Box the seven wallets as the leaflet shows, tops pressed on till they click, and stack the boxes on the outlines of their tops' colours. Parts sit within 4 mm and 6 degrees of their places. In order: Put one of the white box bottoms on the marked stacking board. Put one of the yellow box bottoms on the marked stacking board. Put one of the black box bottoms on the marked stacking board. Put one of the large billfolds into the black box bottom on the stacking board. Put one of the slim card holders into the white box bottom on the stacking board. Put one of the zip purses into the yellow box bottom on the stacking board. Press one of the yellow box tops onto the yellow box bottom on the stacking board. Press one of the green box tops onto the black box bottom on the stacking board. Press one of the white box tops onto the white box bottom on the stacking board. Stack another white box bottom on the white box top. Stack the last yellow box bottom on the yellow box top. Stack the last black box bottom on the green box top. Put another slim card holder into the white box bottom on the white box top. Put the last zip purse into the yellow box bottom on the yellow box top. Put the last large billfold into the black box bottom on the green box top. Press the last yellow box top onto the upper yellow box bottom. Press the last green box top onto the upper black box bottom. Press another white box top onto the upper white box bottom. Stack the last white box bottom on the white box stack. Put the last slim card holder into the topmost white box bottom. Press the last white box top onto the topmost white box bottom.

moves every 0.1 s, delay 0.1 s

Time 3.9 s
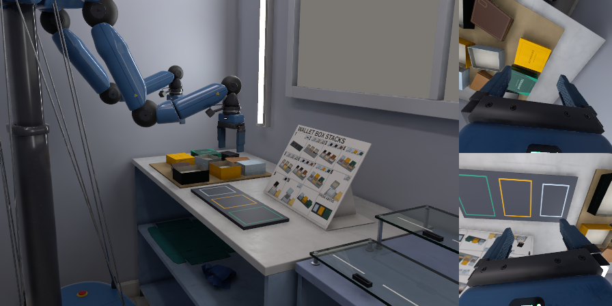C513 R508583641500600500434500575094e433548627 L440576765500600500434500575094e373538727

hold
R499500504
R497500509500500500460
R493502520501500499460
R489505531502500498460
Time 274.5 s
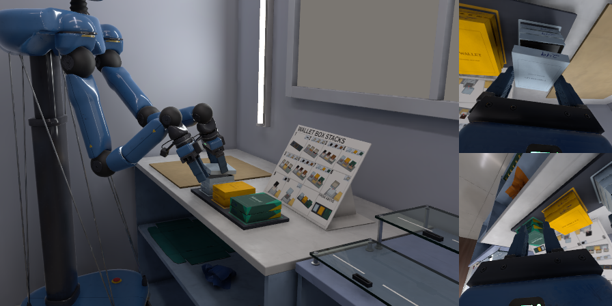C513 R486600600548588493516500599032e395593624 L497604652525593526454488588082e423560690

L500505500
L500504500500500500500
L499504501
L498503502
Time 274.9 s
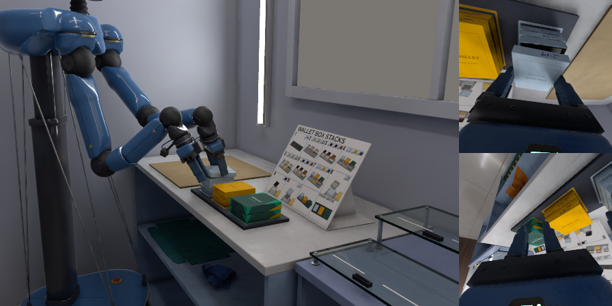C513 R486600599548588493516500599032e395593624 L497606652525593527454487588082e423560689

L496501503
L495500503
L495500501
L496500500
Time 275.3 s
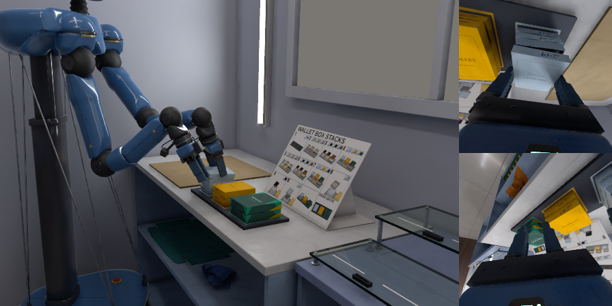C513 R486600600548588493516500599032e395593624 L496607653525593527454488588083e422562691

L497501501500500499500
L497502501499500498500
L497502501498500496500
L497502501497500495500
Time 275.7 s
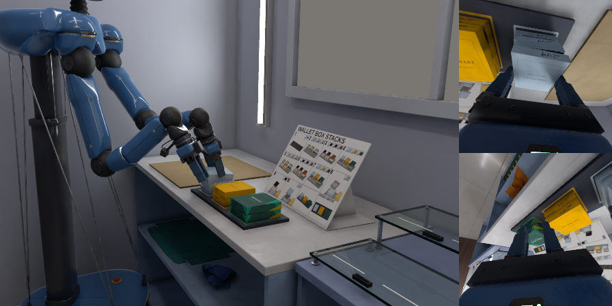C513 R486600600548588493516500599032e395593624 L495608653527593526454489588083e420564691

L498502501497500494500
L498503501497500493500
L498503501497500494500
L499501500498500496500
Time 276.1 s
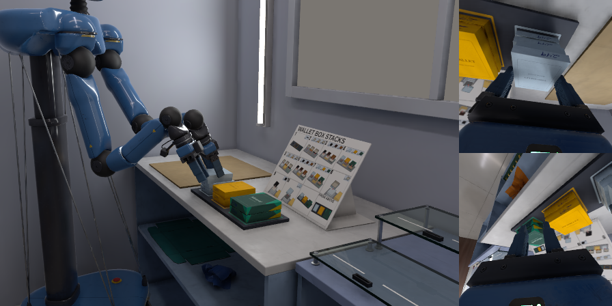C513 R486600600548588493516500599032e395593624 L494609654535591522453497588083e415570694

L500500500
hold
hold
hold
L503502499
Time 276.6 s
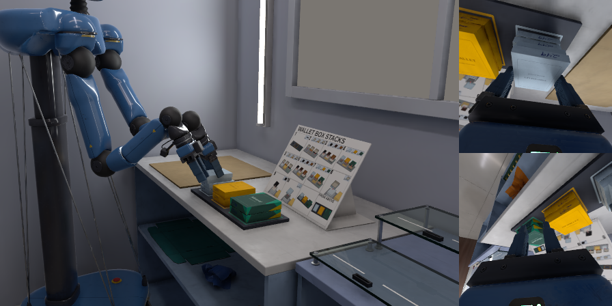C513 R486600600548588493516500599032e395593624 L493609654539590521453500588083e414572696

L506503498
L505504498
L503504498500501500500
L501505499
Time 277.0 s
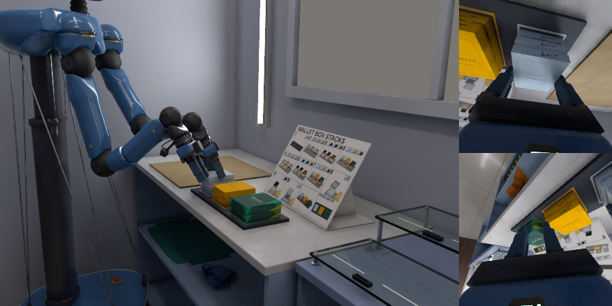C513 R486600600548588493516500599032e395593624 L495611653538590521453500588083e415571695

L500505500
L500506501
L500507501
hold
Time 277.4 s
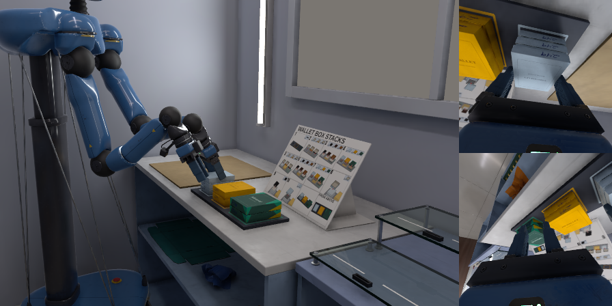C513 R486600600548588493516500599032e395593624 L496611653539590520454500589083e415570695

L500505500
L500503500
L500501500
hold
hold
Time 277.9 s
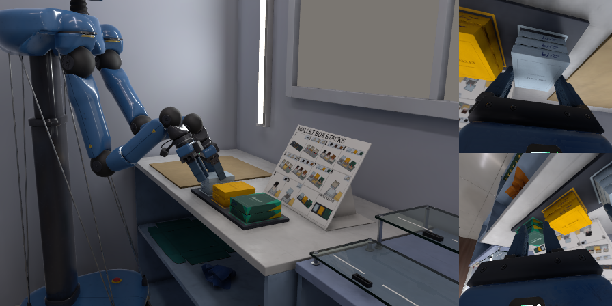C513 R486600600548588493516500599032e395593624 L495611653539590520454500589083e415571695

L500500501
hold
L500501500500500500510
hold
hold
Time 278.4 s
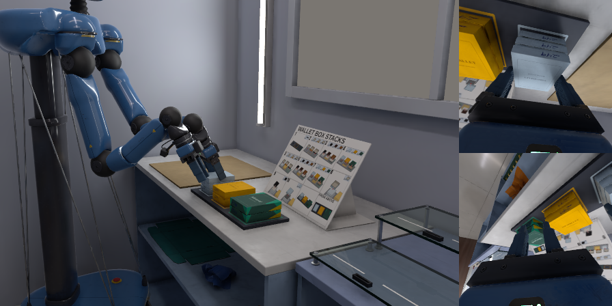C513 R486600600548588493516500599032e395593624 L496611653539590520454500589083e415571695

hold
hold
hold
R500499500 L500498500
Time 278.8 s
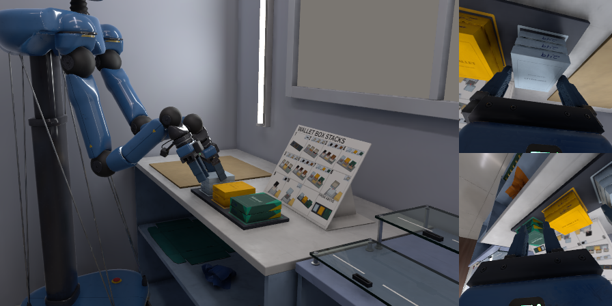C513 R486600600548588493516500599032e395593624 L496612653539590520454500589093e415571695

R500494500 L500494500
R499488500500500500540 L499488501
R498478498500500499540 L497478501
R497469494501500498540 L493469501501500499500
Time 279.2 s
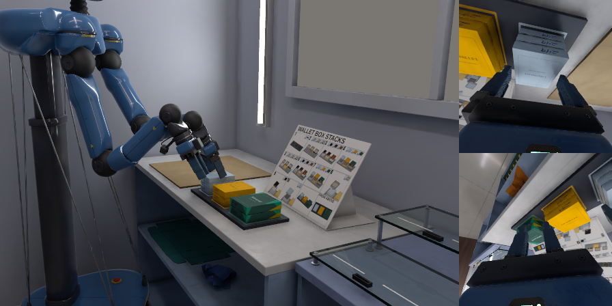C513 R486597599548588493515500599032e396593623 L495608653539590520454500589093e415570695

R492466484503500495540 L483466503503500495500
R487468476505500492540 L473469505505500491500
R485474474505500491540 L470474505505499490500
R487480477504500491531 L473480505505499491500
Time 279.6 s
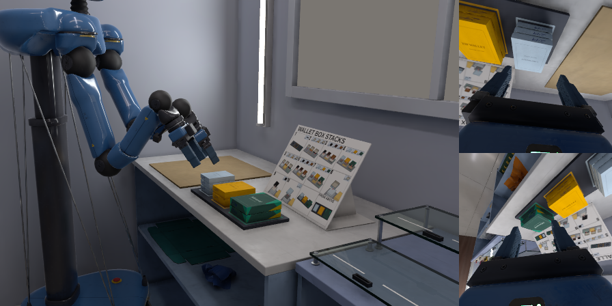C513 R483583592555583497515493599071e400591618 L487594654547585524454500589093e410573694

R491487483502500493500 L480486504504500494500
R494491488501500496500 L487491503502500497500
R497495494 L494496502501500498500
R500498498 L498499501
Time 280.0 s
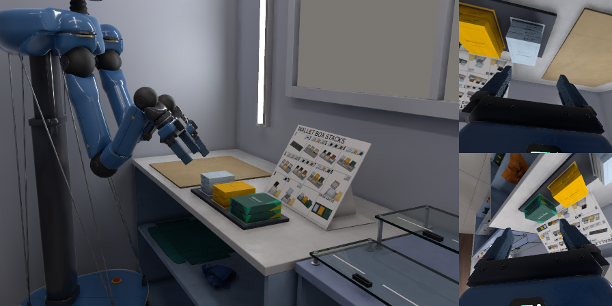C513 R479577585562578500514488598094e398591614 L479588655553580528454500589093e404577695

hold
hold
R499500500
hold
hold
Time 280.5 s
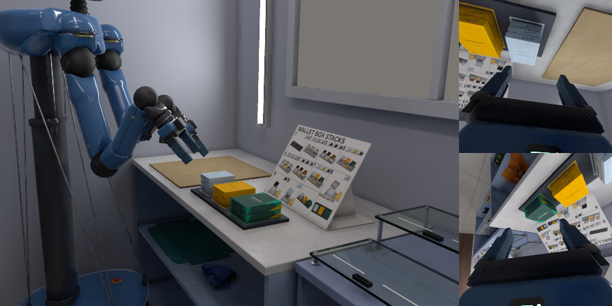C513 R479577584562578500514488598094e398591614 L479588656554579528454500589093e403578695

hold
hold
hold
hold
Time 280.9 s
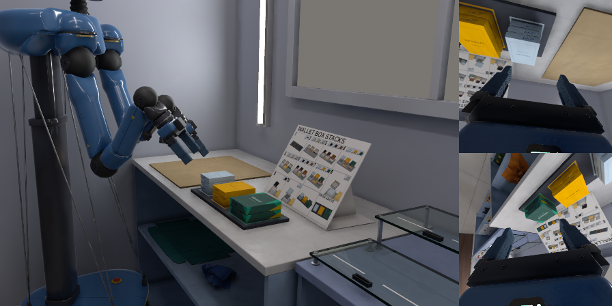C513 R479577584562578500514488598094e398591614 L479588656554579528454500589093e403578695

hold
hold
hold
hold
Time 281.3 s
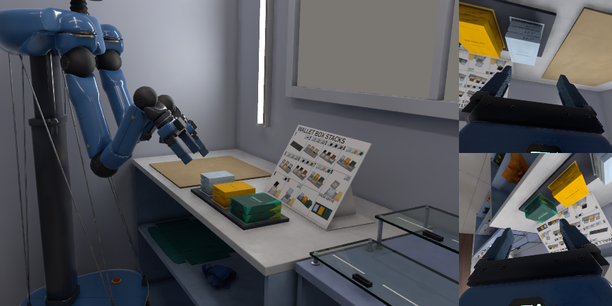C513 R479577584562578500514488598094e398591614 L479588656554579528454500589093e403578695

done
